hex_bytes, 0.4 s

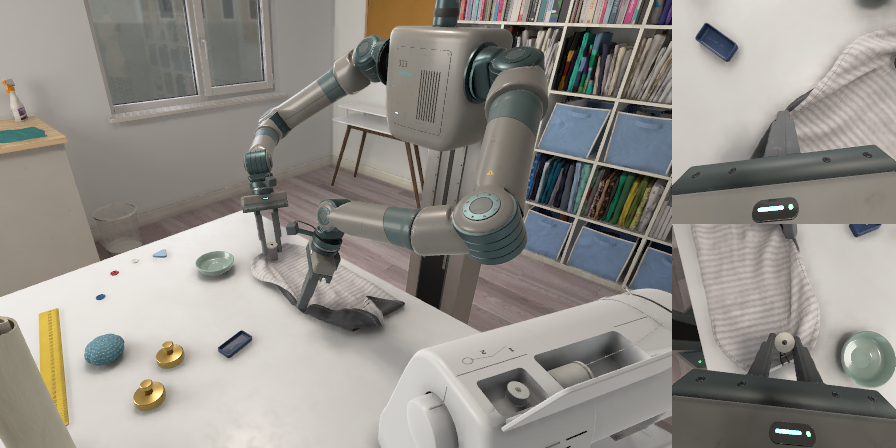R -178 616 993, 16 90 -40, -93 0 -37, 32. L -72 635 771, -31 95 -2, -15 -3 99, 0. Camera 654, 1 47 88, 100 -2 0

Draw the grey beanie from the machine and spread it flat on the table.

8057FE801800800800CC86BA5E176B89781E649FF9
